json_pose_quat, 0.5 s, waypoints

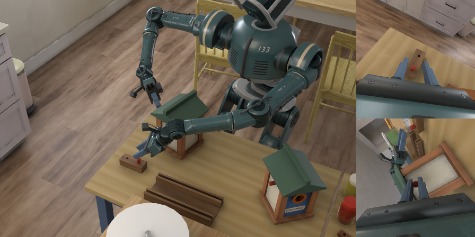R 418 -230 139, 51 85 -16, -31 1 -95, 13. L 638 -142 93, 33 -63 -70, -89 -46 0, 38. Base. Camera 1513 751 1304, -60 -48 -64, -63 77 1
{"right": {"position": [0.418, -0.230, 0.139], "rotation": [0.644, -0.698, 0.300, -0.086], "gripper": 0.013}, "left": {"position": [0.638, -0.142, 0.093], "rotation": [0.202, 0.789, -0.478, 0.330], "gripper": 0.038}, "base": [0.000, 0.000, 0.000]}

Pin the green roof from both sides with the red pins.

{"right": {"gripper": 0.000}, "left": {"position": [0.638, -0.141, 0.049], "rotation": [0.202, 0.789, -0.478, 0.331]}}
